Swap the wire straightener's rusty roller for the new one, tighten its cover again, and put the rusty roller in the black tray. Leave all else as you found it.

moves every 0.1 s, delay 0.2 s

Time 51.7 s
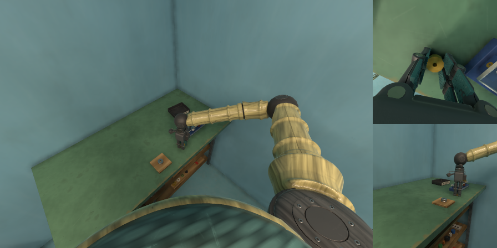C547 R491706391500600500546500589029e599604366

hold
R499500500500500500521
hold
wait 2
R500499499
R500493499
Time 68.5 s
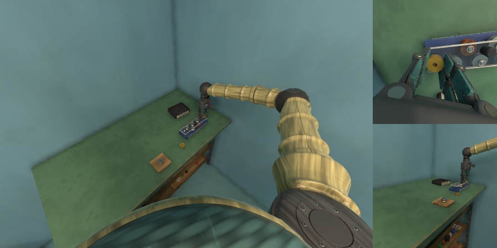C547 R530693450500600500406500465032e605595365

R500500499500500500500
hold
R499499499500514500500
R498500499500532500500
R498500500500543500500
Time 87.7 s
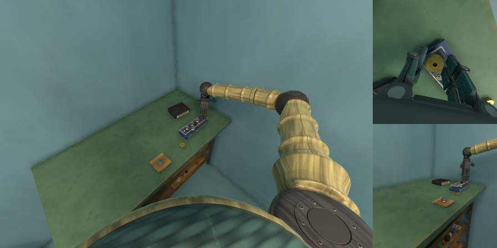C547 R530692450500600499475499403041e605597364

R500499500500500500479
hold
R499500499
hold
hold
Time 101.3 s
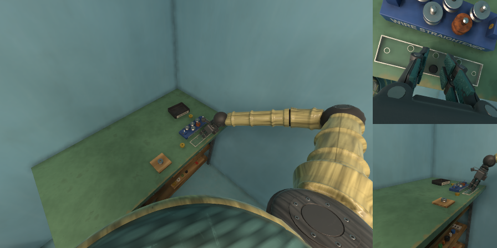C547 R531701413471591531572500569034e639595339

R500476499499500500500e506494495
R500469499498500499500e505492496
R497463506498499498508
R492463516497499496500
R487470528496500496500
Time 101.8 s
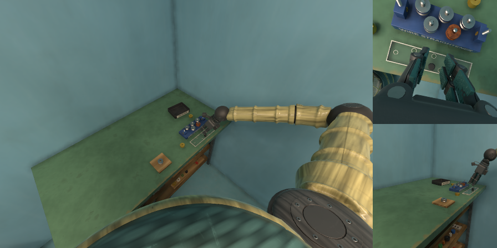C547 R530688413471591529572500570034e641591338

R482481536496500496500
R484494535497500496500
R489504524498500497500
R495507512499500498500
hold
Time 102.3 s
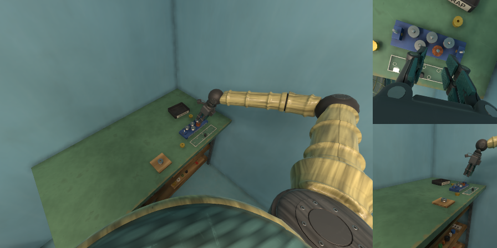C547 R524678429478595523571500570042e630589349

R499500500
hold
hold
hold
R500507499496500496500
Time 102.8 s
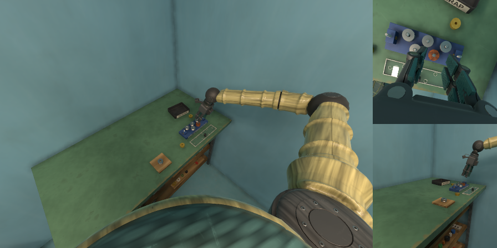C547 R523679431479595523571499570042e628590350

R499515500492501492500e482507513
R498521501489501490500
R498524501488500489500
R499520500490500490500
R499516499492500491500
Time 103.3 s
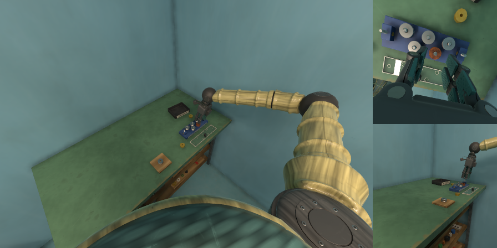C547 R523687431490599510572500570042e618593357

R500513500
R499514500499500498500
R500515499
R500515499
R500510500
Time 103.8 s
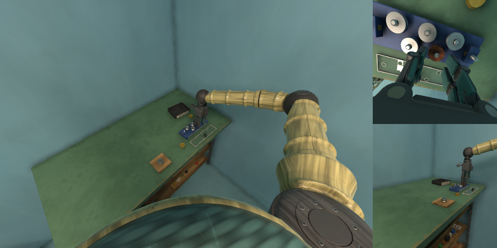C547 R523696432500600500572500570042e611596362

R499504500500500500500
hold
hold
R500499499500500500478
hold
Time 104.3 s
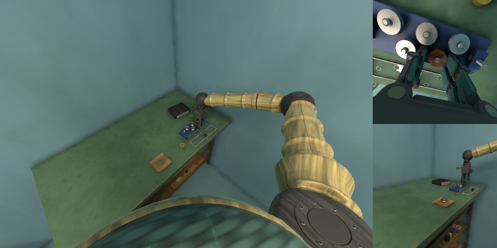C547 R523700431500600500572500570042e610597362

hold
hold
hold
hold
R499493500
R499488500
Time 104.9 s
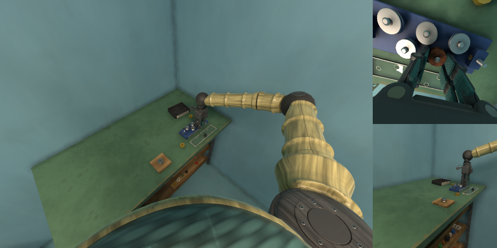C547 R523700431500600500572500570033e610597362

R500485499
R500485499e503497499
R499482499e506497497
R498479500501500501500
R496472504502500502500
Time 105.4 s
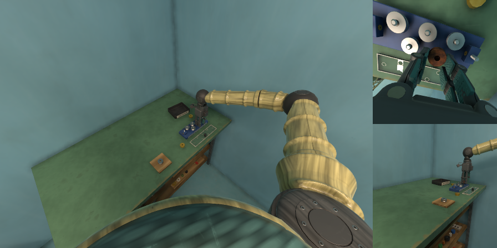C547 R523692431500600500572500570033e612594361

R491467510503500503500
R480475522504499503500
R469488533504499504500
R464497539504500505500e468507516
R465499540506500505500e466509516
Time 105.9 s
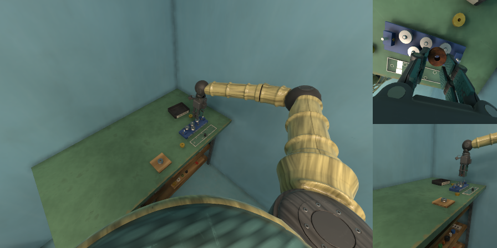C547 R515679441494600505571500570033e608590365

R466498538506500505500e467507514
R466497538506500505500e466507513
R465498539506500505500e463508513
R464499539506500504500e462507511
R465498538506500504500
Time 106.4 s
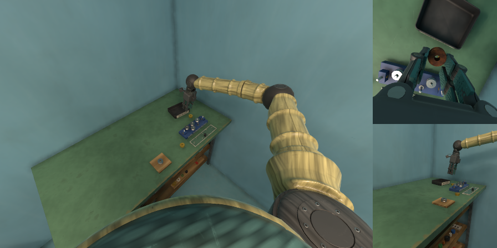C547 R497679462485598514571501570033e588595372

R469500535506500504500
R479508524505500504500
R490517511503500503500
R497514503
R500505500
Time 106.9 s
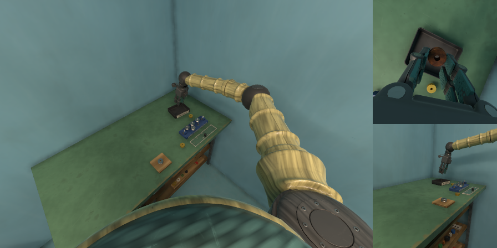C547 R484682477479595521571500570033e572599376

R500499499501500500500
hold
R500500499
R500505499497502497500
R500510499493504494500
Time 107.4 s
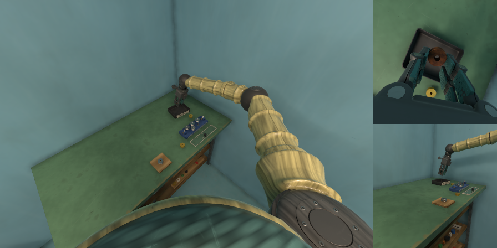C547 R484684477478595522571500570033e572600376

R499514500491506492500
R500516499490507490500
R500517498489507490500
R500517498490507491500
R500521499493505493500
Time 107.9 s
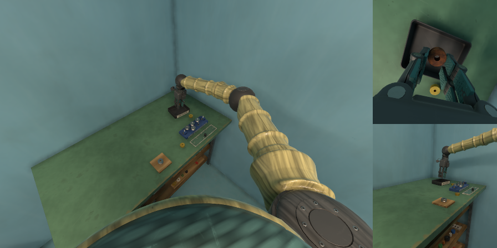C547 R484692477493600506578501562033e554602378

R500524499
R500521499
R500514499
R499509500
R500508500
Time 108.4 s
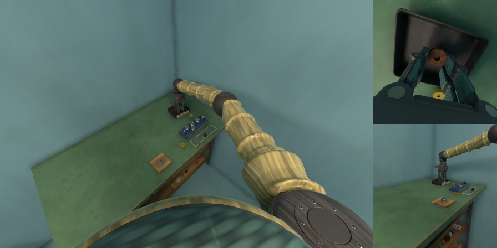C547 R484703477500600500581500559033e540608377

R500505499
R500501499
hold
hold
R499499500500500499515
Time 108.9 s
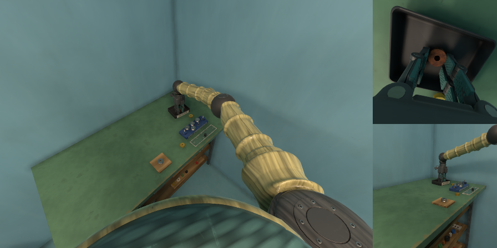C547 R484705477500600500581500559033e539609376

hold
R500499499500500500500
R500500499
R500496500
R499489500
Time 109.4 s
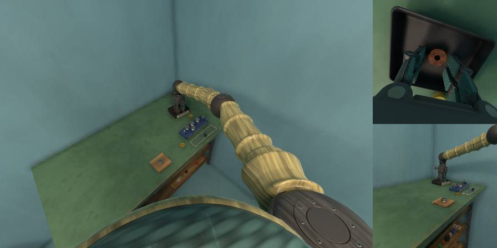C547 R484705477500600500581500559048e539609376

R500482499
R500479499
R500474500
R499466499501500501500
R499463493503499502500
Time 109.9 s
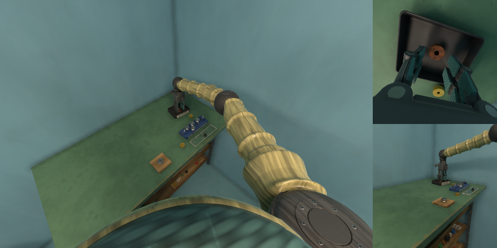C547 R484696477500600501581500559048e544604378

R497466483506499503500e549482500
R495474473509499503500e554486497
R493484465512499504500
R491493458513498505500
R490496453515498506500
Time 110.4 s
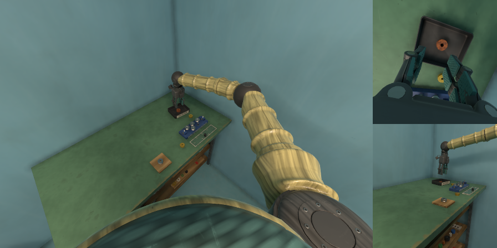C547 R482680467495599515580494560048e569594378

R490496450515498506500e545497488
R490497448513498505500e535501489
R489498448510499504500e527504490
R488499448505498503500
R489501448501498502500
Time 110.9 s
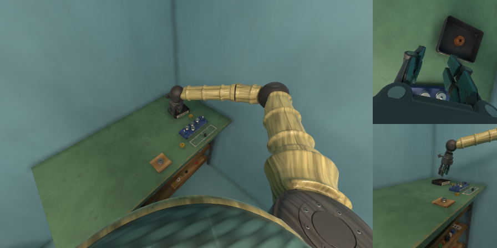C547 R476678440486591540579486560048e591593372

R490501448498498501500
R490501448497498501500
R490501448497498500500e503506498
R490502448498498500500
R490502449498498500500
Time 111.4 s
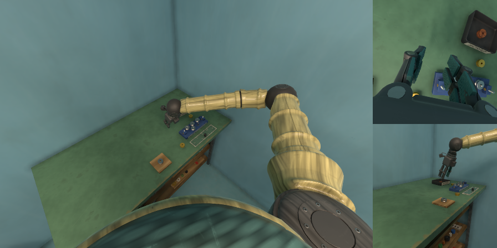C547 R471678412482591539577489563048e595594370

R489501449497498501500
R489502448496498500500e495507501
R490502448495498500500e493508501
R490502447494497500500e491509501
R490502448494497500500
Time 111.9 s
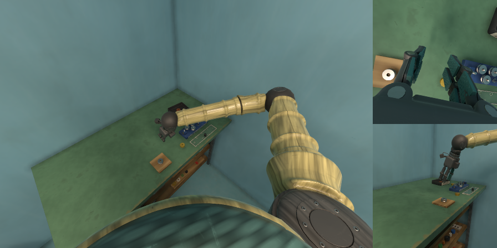C547 R465679384480592533575493566048e593598370

R490502449494498499500
R490503452494498499500
R492507464496498500500
R495512479
R498509491498499500500
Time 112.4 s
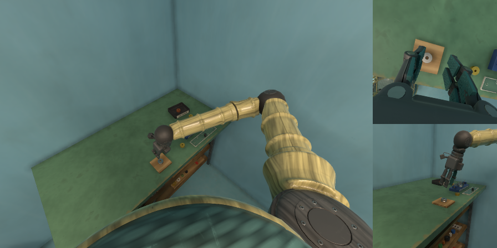C547 R460681358479595524572499569048e587602372

hold
R500500500
hold
R500501499
R500507500498500498500e496505500
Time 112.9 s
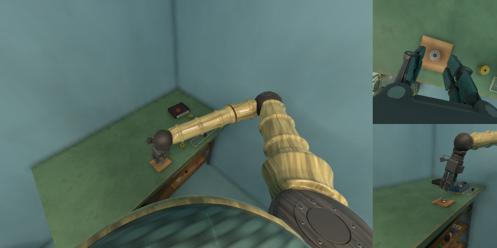C547 R460683356479595522571500570048e586603372

R499514501494500494500e490506502
R499520501491500491500
R500523502490501490500
R500522501490500490500
R500519500491500491500
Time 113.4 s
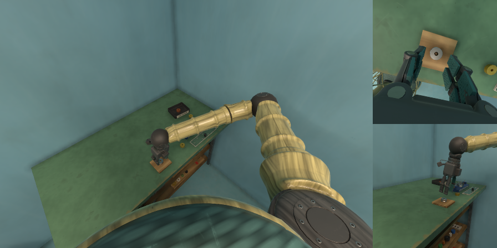C547 R460691356490599511572500570048e580606373

R499516500494500494500
R500514500497500496500
R500512500
R500512500e499509498
R500509500
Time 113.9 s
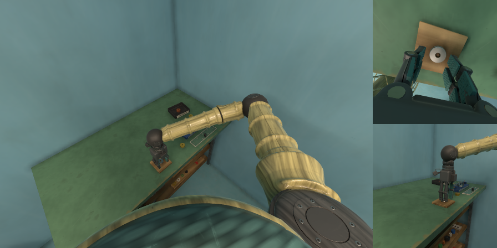C547 R460700357500600500572500570048e573608374

R500504500
hold
R500500499500500500472
hold
hold
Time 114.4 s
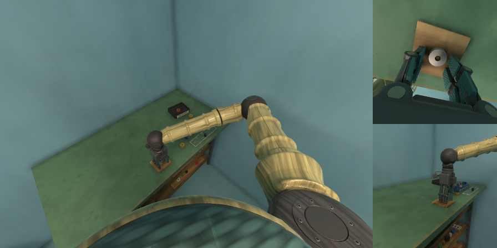C547 R460702357500600501572499570048e573610373

R500500500
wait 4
R500501500
hold
hold
R500495500
R500489500
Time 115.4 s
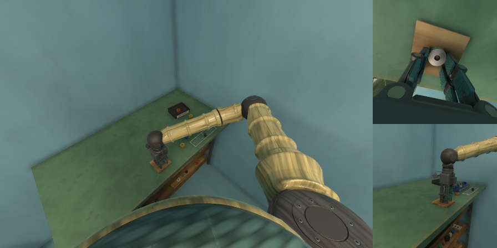C547 R460703357500600501572499570033e573610373

R500483500
R500477500
R500467501e505484503
R502460503e509483502
R509464511504500502500e518480500
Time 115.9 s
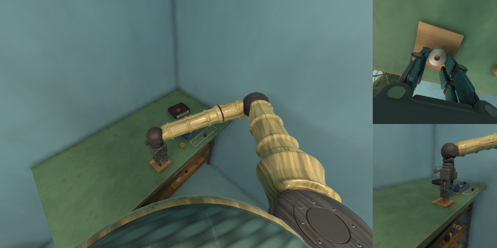C547 R460692357500600501572500570033e575604374

R516472521509500505500e529481496
R523483529513500507500e539487491
R527491534516500508500e545491487
R529495537517500509500e547494483
R529495537516500508500e546496481
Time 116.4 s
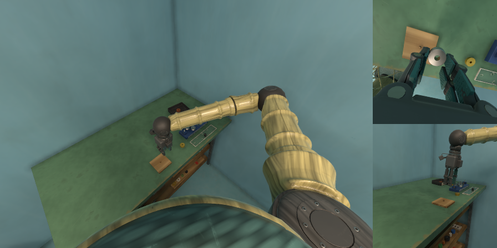C547 R470679369490598519572494569033e592596371

R531497538512500505500
R533498540507501501500
R534499541504501498500
R534499542503501497500e522492488
R534498541502501497500e521493488
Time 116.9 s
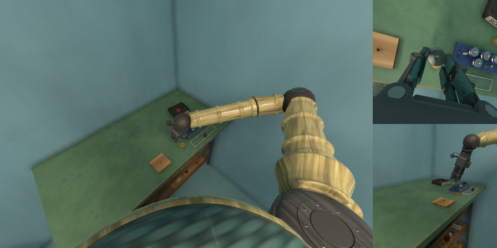C547 R487678390485592536573486567033e611592362

R534499540501501497500e519493489
R533500539498500497500e513492492
R531501538494500496500e509492495
R529502536489500495500e501493500
R529503533485500495500
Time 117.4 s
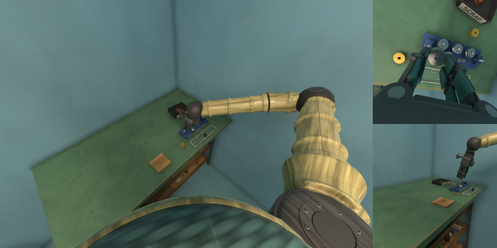C547 R506678412490594534572483567033e620588357

R528504532483500495500
R527505531483500495500
R521510526486500496500
R515517518490500497500
R508521509
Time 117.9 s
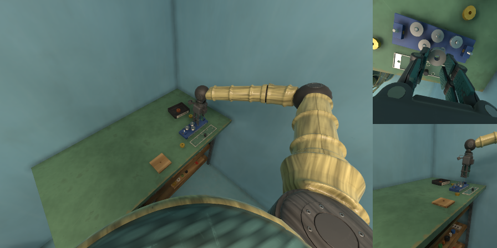C547 R521682429498600504572498570033e615586360

R502521502e493512503
R499512499
hold
hold
hold
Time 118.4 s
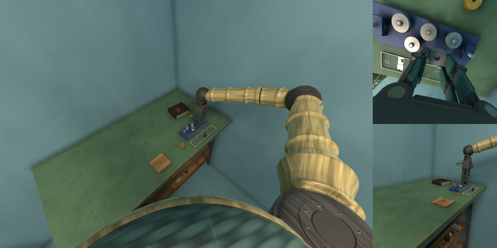C547 R523690431499600501571500570033e612590362

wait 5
R499500499
R500502499500501499500
R500504499
R500504499
R500504499
R500505500
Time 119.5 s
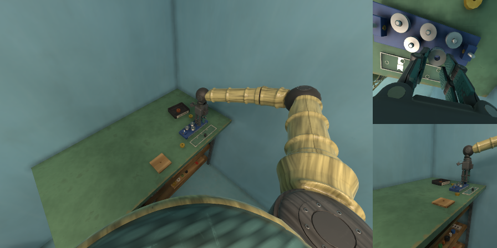C547 R523691431500600500572499569033e611590362

R499505500
R499504499
R500504499
R500505499
R500505499
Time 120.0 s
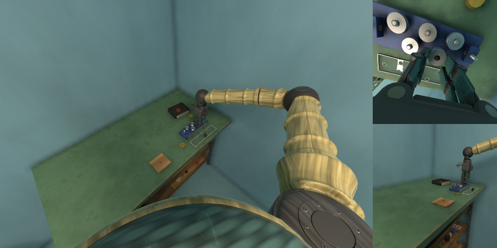C547 R523694431500600501572499569033e611592362

R500505499
R500504499
R500504499
R500504499
R500505499
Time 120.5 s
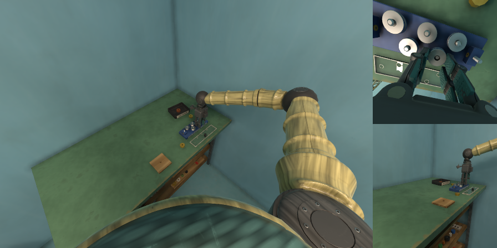C547 R523697431500600501572499569033e610593363

R500505499
R500504499
R500503499
hold
R500498499
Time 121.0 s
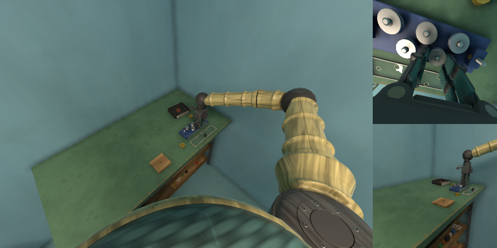C547 R523699431500600501572499569033e609593363

hold
hold
hold
hold
hold
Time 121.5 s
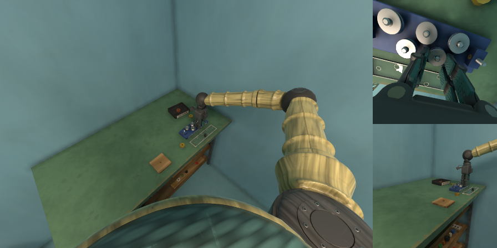C547 R523699431500600501572499569033e609593363

R500499499
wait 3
R500499499500500500510
R500499499500500500509
hold
R499499500
